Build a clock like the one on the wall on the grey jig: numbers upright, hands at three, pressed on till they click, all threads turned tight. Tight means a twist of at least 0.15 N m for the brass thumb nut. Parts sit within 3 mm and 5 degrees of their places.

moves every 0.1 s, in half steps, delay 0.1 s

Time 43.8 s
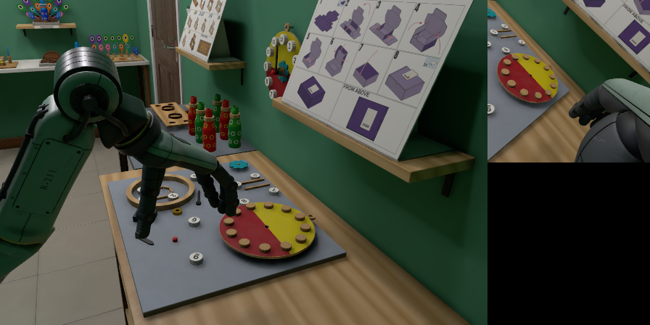C525 R477586379500600500579500562115t519487648i527625649m505626650r484626645e402595357

hold
B500500502
B500500506
B500500511
B500500517
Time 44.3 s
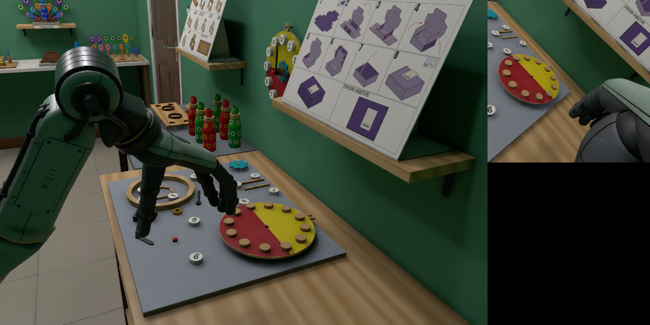C525 R476586380500600500578500563115t519487648i527625649m505626650r484626645e402595357

B500500523
R499500502 B500500529
B500500534
R499500502 B500500538
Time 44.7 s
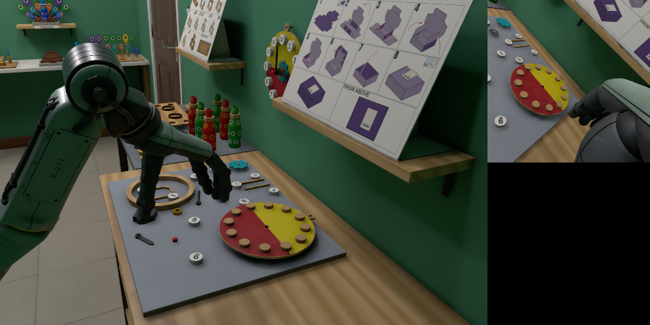C525 R472586393500600500572500570115t519487648i527625649m505626650r484626645e400595364

B500500543
B500500547
B500500552
R499500502 B500500555
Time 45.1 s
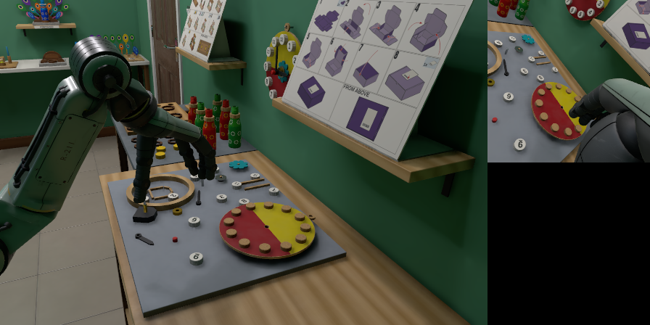C525 R465586410500600500563500578115t519487648i527625649m505626650r484626645e398595371

B500500558
B500500561
B500500564
B500500566
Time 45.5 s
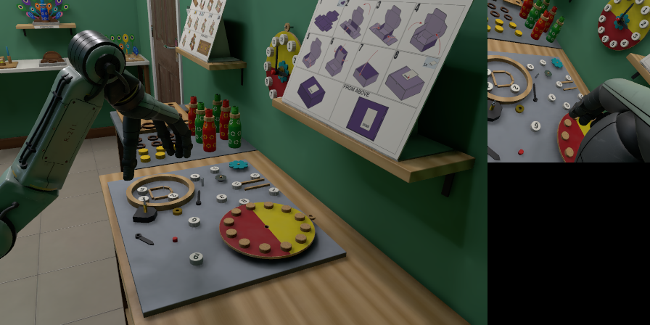C525 R451586434500600500548500588115t519487648i527625649m505626650r484626645e392595382

B500500567
B500500568
B500500569
B500500570
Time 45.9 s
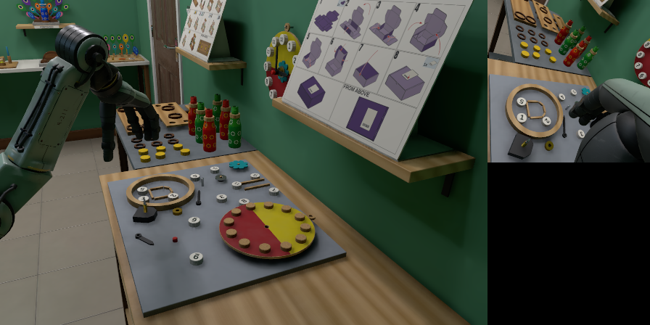C525 R427586459500600500526500597115t519487648i527625649m505626650r484626645e381595397

B500500569
B500500568
B500500567
B500500565
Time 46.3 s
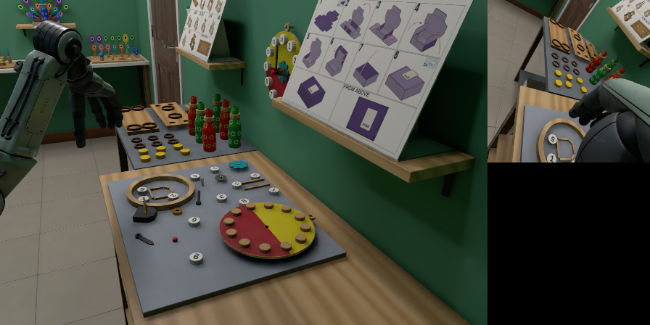C525 R405586475500600500508500600115t519487648i527625649m505626650r484626645e372595404

B500500564
B500500561
B500500558
B500500554
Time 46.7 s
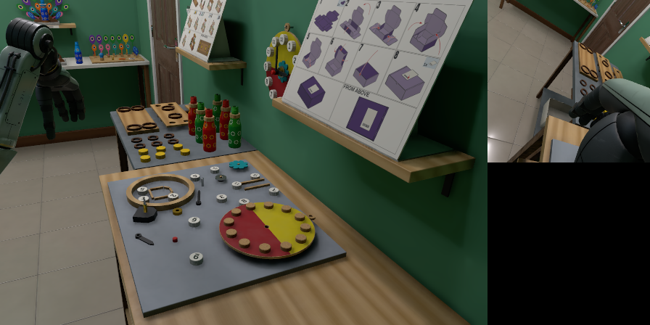C525 R375586488500600500486500599115t519487648i527625649m505626650r484626645e357595412

B500500551
B500500547
B500500542
B500500537
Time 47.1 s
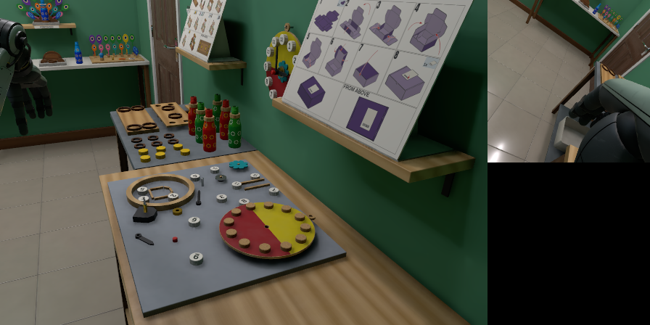C525 R354586493500600500472500596115t519487648i527625649m505626650r484626645e347595415

B500500532
B500500528
R503500500 B500500522
B500500516
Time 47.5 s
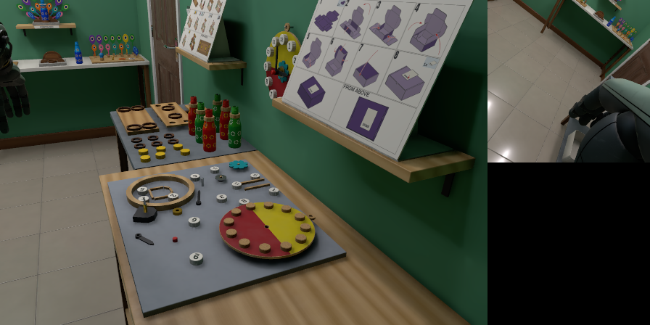C525 R341586494500600500464500593115t519487648i527625649m505626650r484626645e341595416

B500500510
B500500505
B502500499
B505500492
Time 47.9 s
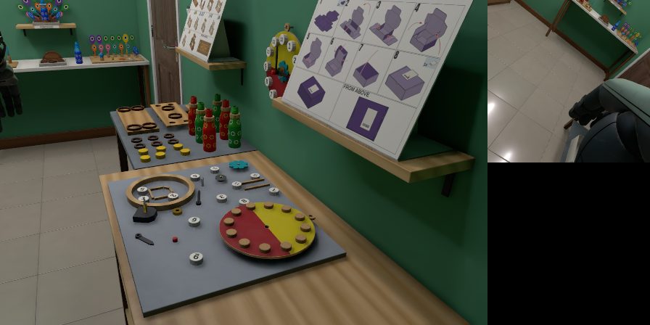C525 R339586494500600500462500592115t519487648i527625649m505626650r484626645e339595416

B510500484
R500500503 B515500476
B520499469
R502502501 B524499463
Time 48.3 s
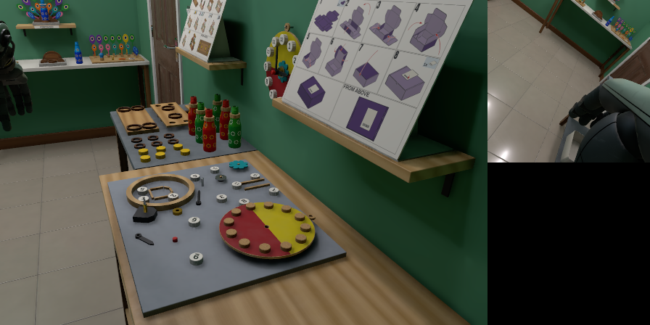C525 R347585499500600500468500595115t519487648i527625649m505626650r484626645e342595422

B528499458
R502500501 B531499453
B534498447
B537498442
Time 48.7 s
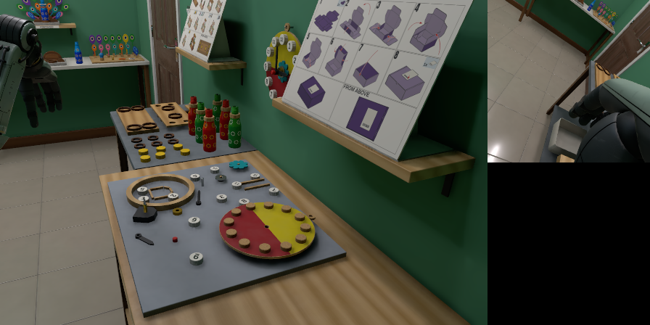C525 R365585508500600500482500598115t519487648i527625649m505626650r484626645e349595432

B540498439
B542498437
B543497434
B544497433
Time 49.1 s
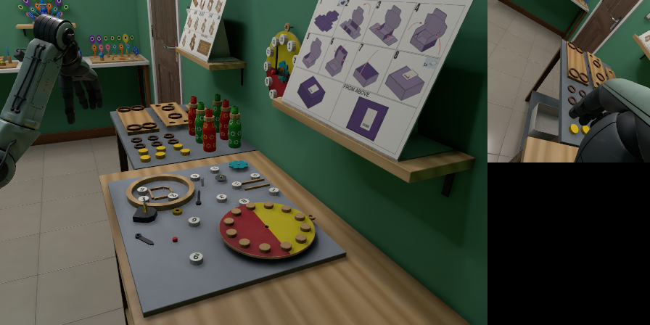C525 R391586516500600500502500600115t519487648i527625649m505626650r484626645e360595444

B544497434
R501500498 B543497435
B542497436
B541497438
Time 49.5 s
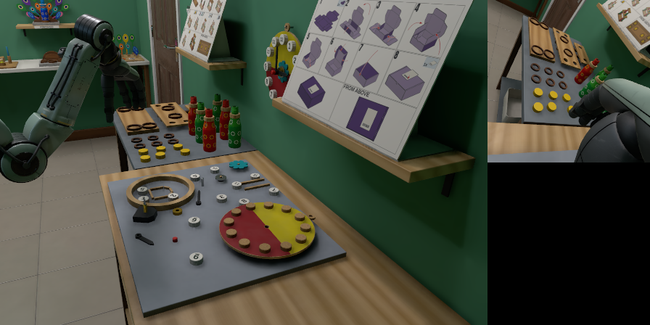C525 R415586519500600500520500598115t519487648i527625649m505626650r484626645e371595452

B539498441
B537498446
B534498449
B530498453
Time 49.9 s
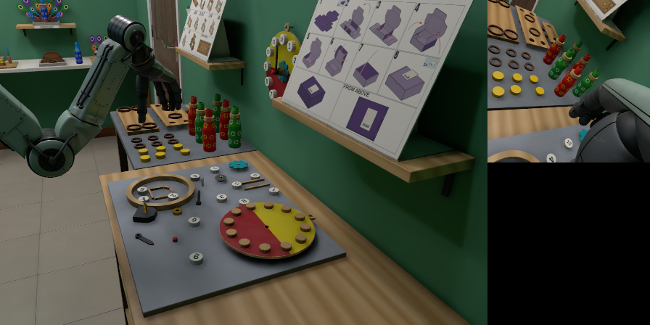C525 R440586517500600500537500593115t519487648i527625649m505626650r484626645e385595460

B527498460
R498498499 B523499467
B518499473
B514499479
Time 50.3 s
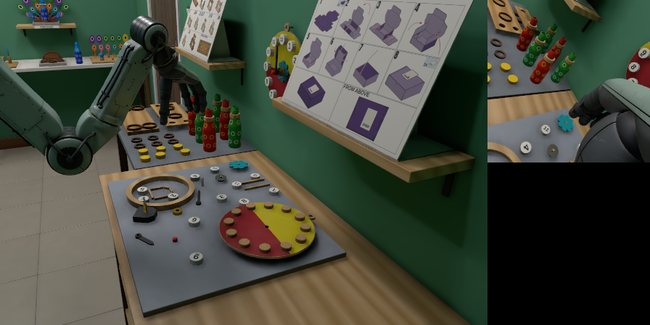C525 R456586514500600500548500588115t519487648i527625649m505626650r484626645e395595464

B509499485
R497500500 B504499493
hold
hold
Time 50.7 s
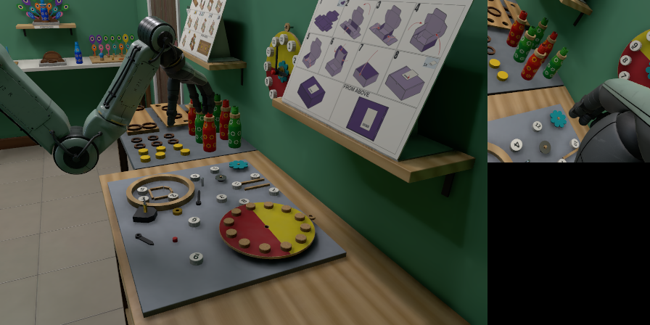C525 R460586513500600500551500586115t519487648i527625649m505626650r484626645e399595465

hold
hold
hold
hold
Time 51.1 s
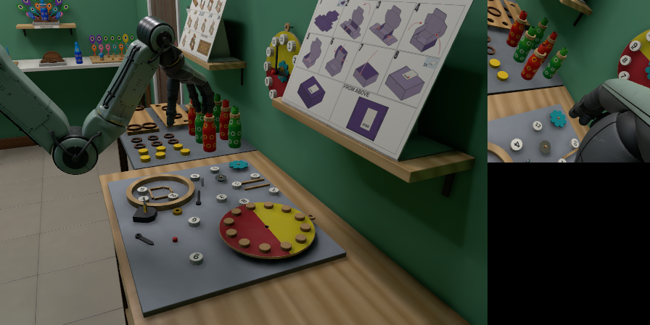C525 R460586513500600500551500586115t519487648i527625649m505626650r484626645e399595465

hold
B500500500
Ri499500500m500497500
Ri497500500m500477497r500485501
Ri494500500m501444479r500454492
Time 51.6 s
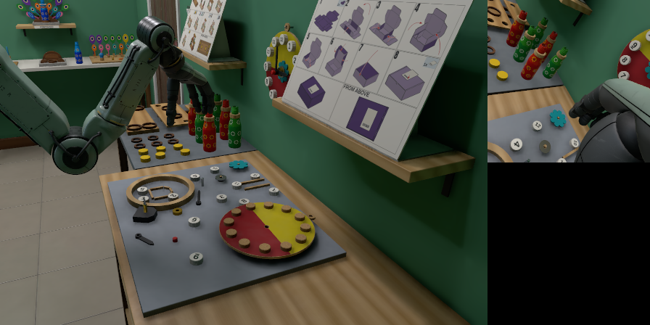C525 R460586512500600500551500586115t519487648i527625649m505624650r484626645e399595465

Ri494500499m502434451r502427462
Rm502453446r503439441
Ri498501499m502481461r503469447
hold
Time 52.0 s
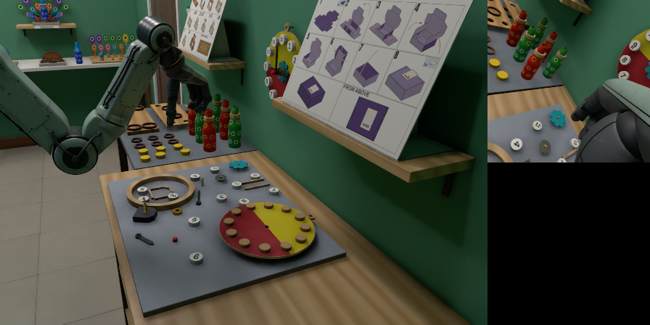C525 R460586512500600500551500586081t519487647i521621650m507554599r486549600e399595465

Rm501499495r500499491
Rt500501500i499501500m500500498r500500494
R500504497t500504501i499498500m500500499
R499512494t500507501i500494500r500501497
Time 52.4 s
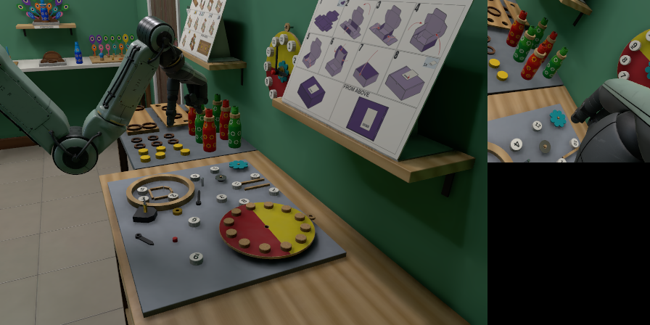C525 R460586512500600500551500586080t520488648i520620650m508553590r487548581e398595465

R499520489t500509501i500491500
R498528483500502500500t500511501i500490500
R497540478t500511500i500490500
R498550473500502500500t500511500i500489497
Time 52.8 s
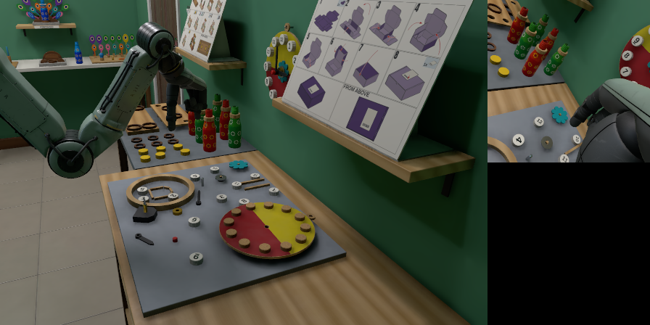C525 R460590510500600500551500586065t520497649i520611650m508553590r487548580e396597463

R498554470500504500500t500510500i500489492
R496558469t500509497i501490487
R496560466500502500500t500510490i502491484
R496560466500504500500t501510485i502492488
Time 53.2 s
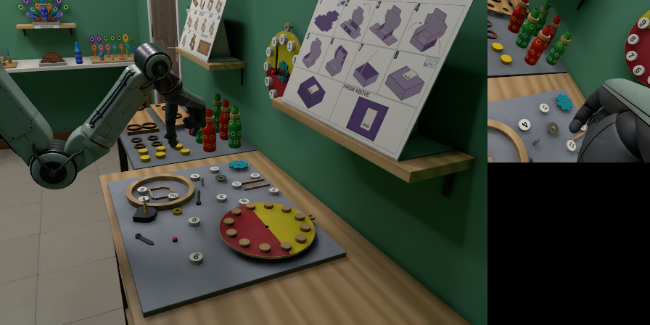C525 R459602504500600500553500585045t520510649i520595643m508553590r487548580e387602457

R497560468t502509482
R497560468498502499500t502508488i501497498
R497560468498504499500t501505494i501497499
R496560466i500497500
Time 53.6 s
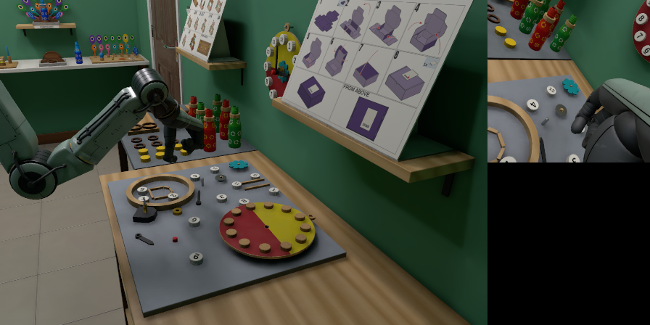C525 R459615496500600500555500584028t522523630i522588631m508553590r487548580e377606453

R496562466500502500500t500501500i500498500
R497562468500504500500t500501500
R497558468t500501500
R496554469498502499500t500504499i501496499m500500499r500500499
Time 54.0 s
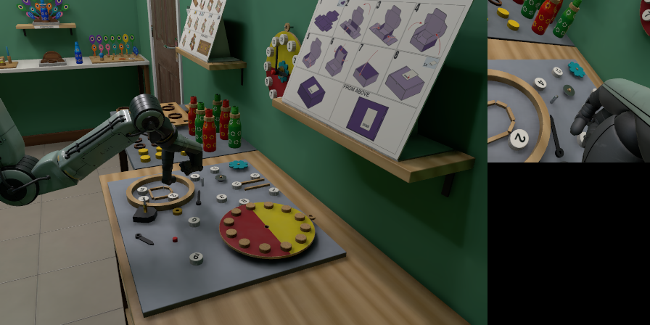C525 R458629489500600500557500582024t522526629i522585630m508553590r487548580e369609449

R498548473498502499500t500502500i500499500m500499500r500500501
R497540478500502500500t500501500i500501500m500499500r500500501
R499528484500502500500i500502500m500500501r500500501
R497518490i500501500
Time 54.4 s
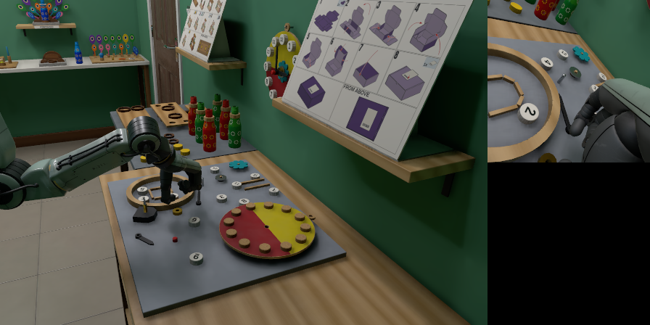C525 R457640482500600500558500581021t522528629i523584630m508552590r487548580e363610447

R499510494
hold
R500500500
hold
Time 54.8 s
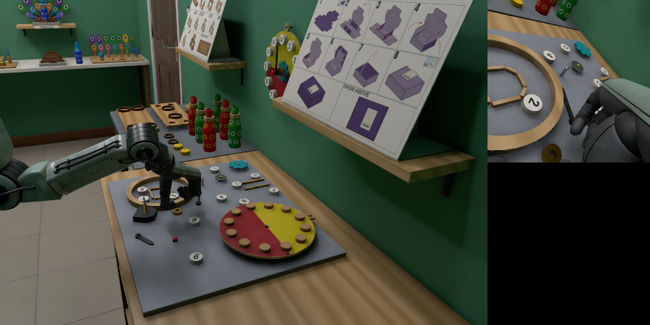C525 R457642482500600500559500581022t522528629i523584630m508552590r487548580e362610447

hold
R499506502
R495516504
R493528502
R496536502
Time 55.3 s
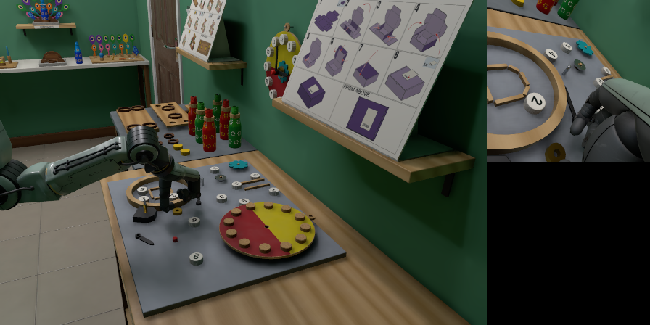C525 R457646482500600500559500581022t522528629i523584630m508552590r487548580e360610447

R498534503
R499526502
R500514500
R500506500
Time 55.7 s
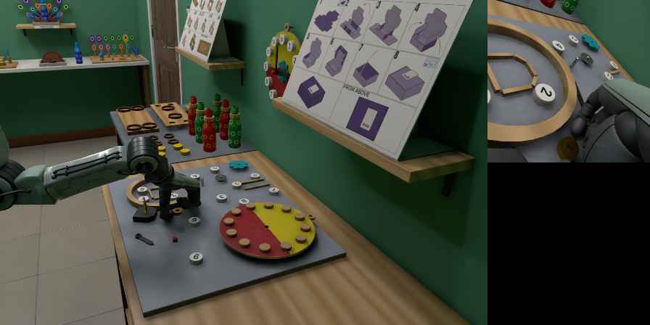C525 R456651482500600500559500581021t522528629i523584630m508552590r487548580e359610447

R498504499500502500500
hold
Ri499501501
R498500499
R498494499t500501500
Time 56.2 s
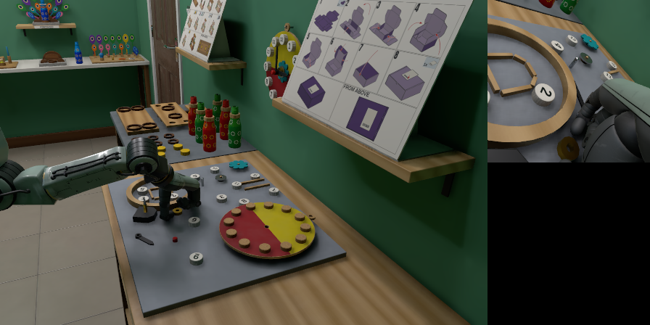C525 R456651482500600500559500581021t522528629i523584629m508552590r487548580e358610447

R501492498t500504500i500497501
Rt500505500i500495500
Ri501495500
Ri501495500
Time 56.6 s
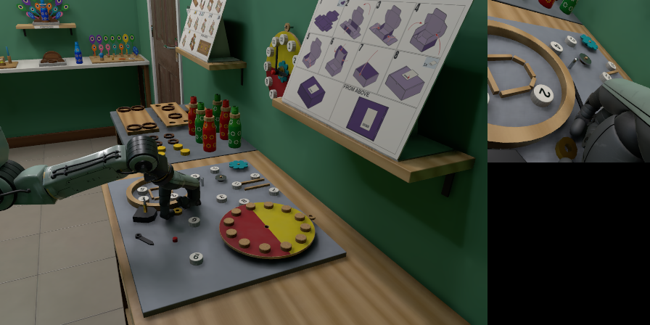C525 R456650482500600500559500581016t522532629i523581631m508552590r487548580e359610447

Ri501495500
Rt500501500i500495500
Rt500502500i500495500
Rt500504500i500499500
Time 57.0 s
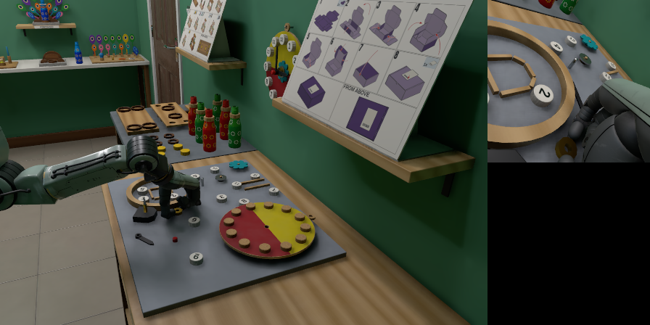C525 R456650482500600500559500581012t522533629i524576631m508552590r487548580e359610447

Rt500501499i500499499m500500499r500500499
Rt501502498i501497498m500500497r500500497
Ri501496498m500499496r500500496
Rt501503499i501496498m500500496
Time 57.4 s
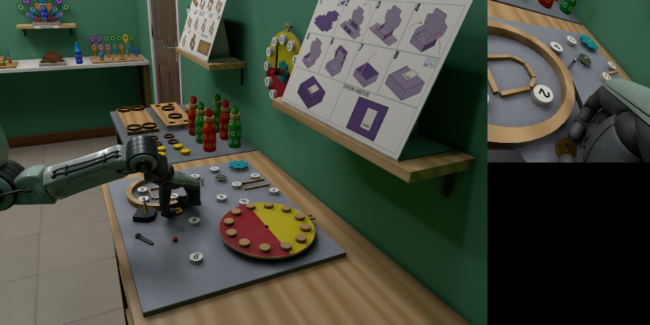C525 R456650482500600500559500581011t522534628i524576630m508553589r487548579e359610447

Rt499502500i500496499m500500496r500500496
Rm500500496
Rm500500496r500500497
R500496500m500500496r500501497
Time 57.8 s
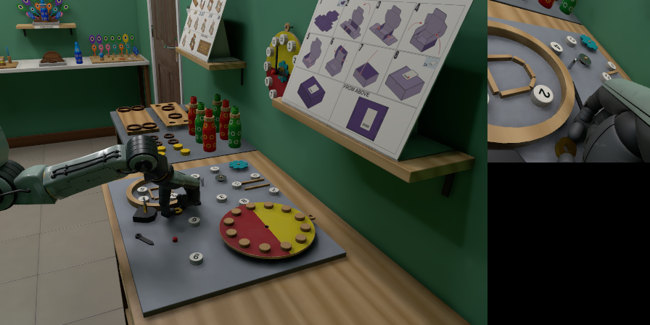C525 R456650482500600500559500581010t523535629i524575631m508552583r487549574e359610447

R500490500
R500484500
R500480500t500504498i501494498m500501498r500501498
R500472500
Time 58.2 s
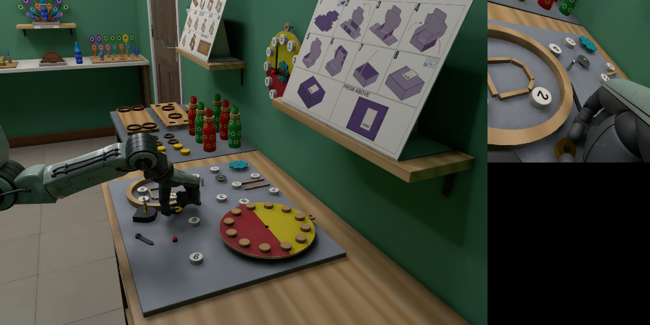C525 R456648482500600500559500581010t522535629i524575631m508552580r487549572e359610447

R500464500m500501497r500501497
R519466502500490500500
R544476502500478500500
R570490501500468500500m500501499r500501499
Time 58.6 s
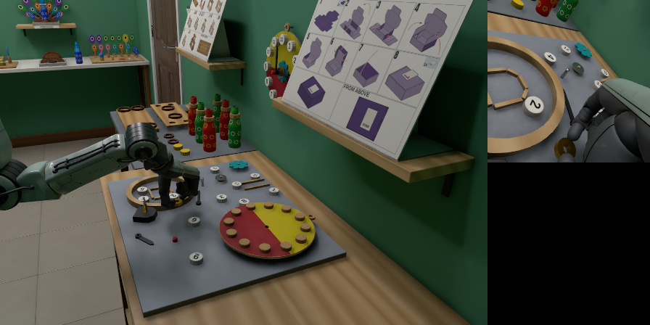C525 R459640482500600500555500584010t522535629i524575631m508554577r486551568e368609448

R584502502500462500500
R582510502500462500500
R567516501500468500500
R547518501500478500500
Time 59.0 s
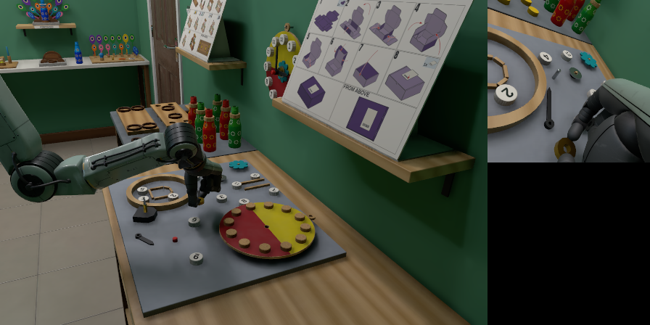C525 R474641483500600500533500594011t522535629i524575631m508554576r486552568e386603448

R530516500501486498500
R513518500
R503522500
R500524500498500499500
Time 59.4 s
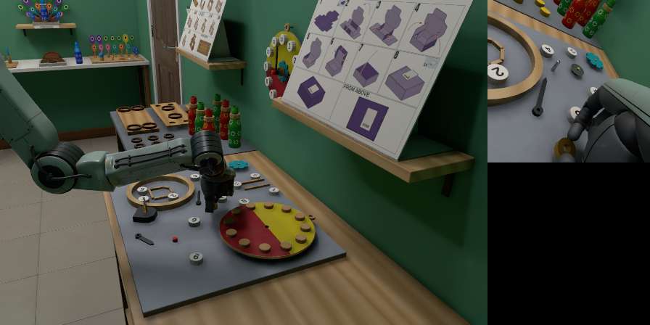C525 R482646483500600500521500598011t522535629i524575631m508554576r486552568e395599448

R500520500
R500512500500500500500
hold
R500502500
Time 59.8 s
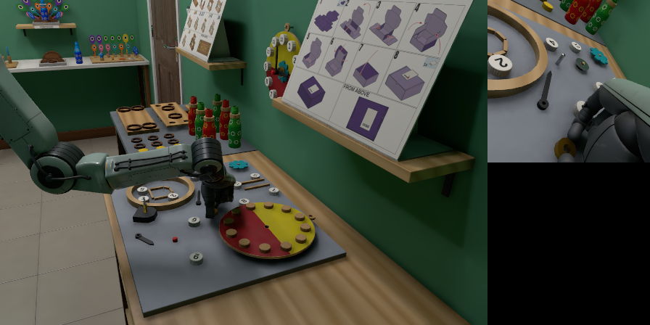C525 R482649483500600500521500598011t522535629i524575631m508554576r486552568e395599448

hold
Ri501495498
Rt500502499i500498499
Rt500499500i500501500
hold
Rt500498500i500501500
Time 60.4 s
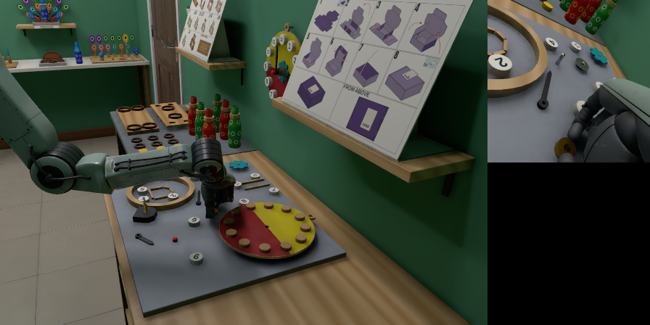C525 R482649483500600500521500598011t522535629i523575631m508554576r486552568e395599448

Ri500501500
R500500500t500497500i500503500
Rt500495500i499507500m500499502r500499502
Rt500494500i499508499m500499506r500498506
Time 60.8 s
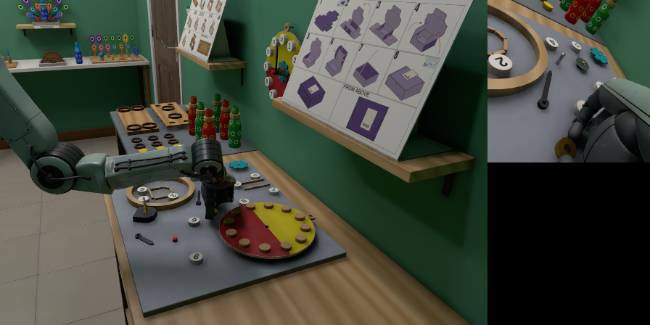C525 R482650483500600500521500598015t522532629i523578631m508554576r486552568e395599448

Rt500496500m500500507r500499506
Rt500499500m500500507r500499507
Rm500500507r500499506
Rm500499506r500498505
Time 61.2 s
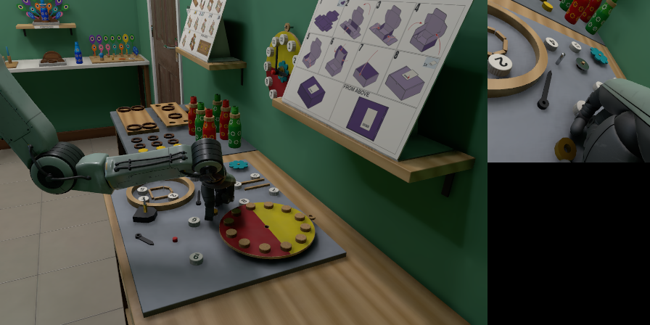C525 R482650483500600500521500598022t522528629i523585630m508553585r487549576e395599448

Rr500499503
hold
R500498500
hold
R500494500
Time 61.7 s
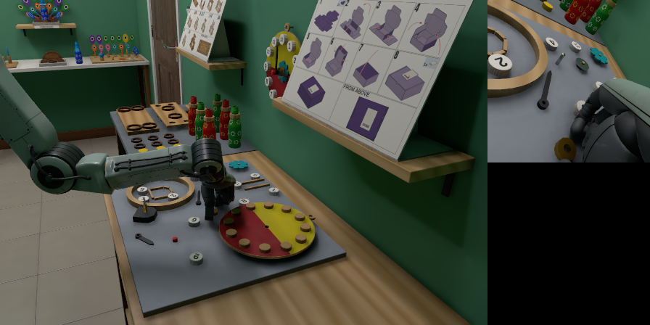C525 R482649483500600500521500598022t522528629i523585630m508553589r487548579e395599448

R500490500
R500482500
R499474502t500501500
R487472513500514500500t500504500i500496500
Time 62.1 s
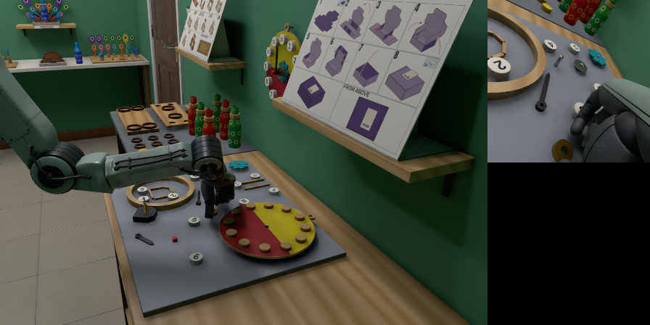C525 R482647483500600500521500598022t522528629i523585630m508553589r487548579e395599448

R472474529500534500500t500505500i500495500
R461482541500544500500
R457490545500548500500i501496500
R466500537500540500500i500497500
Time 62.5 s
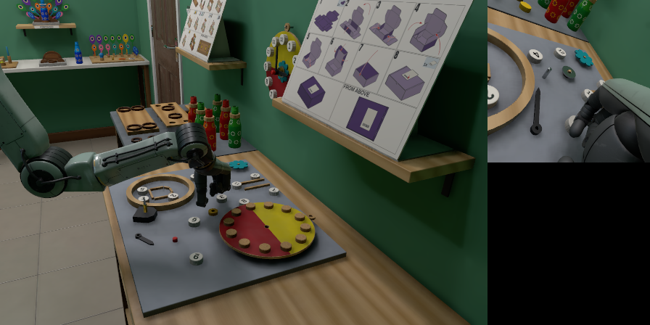C525 R476641489500600500545500589015t522532629i523580630m508553589r487548579e381605451

R479506524500526500500t500501500
R490506513500514500500t500498500
R496504505t500501499i500497499m500500499r500500499
Rt500501500i500500501m500500501r500500501
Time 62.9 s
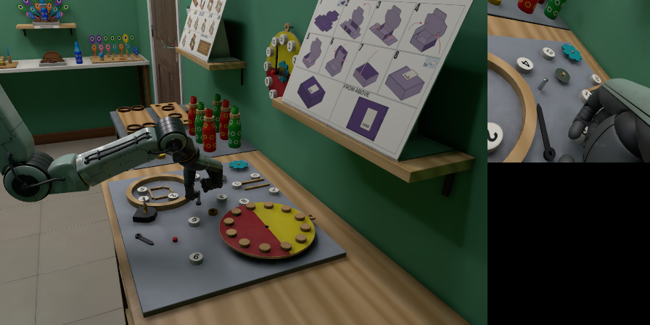C525 R472642494500600500560500580013t522533629i523578630m508553589r487548579e376607451

Rt500501500i500499500m500500501r500500501
Rt500501501i500501501r500500501
R496504502t500501500
R492512504502498501500i500501500
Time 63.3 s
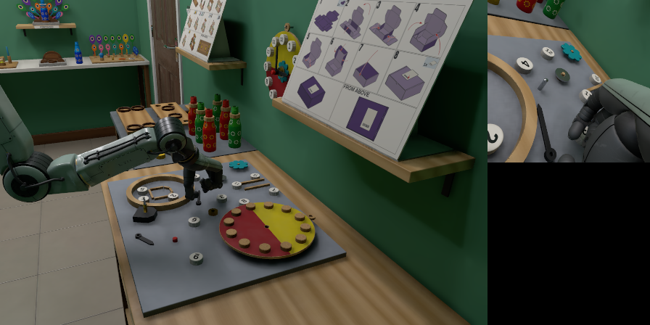C525 R472642494500600500561500580012t522534629i523577631m508553590r487548580e376607451

R494522505
R495530504
R498528503
R500522500
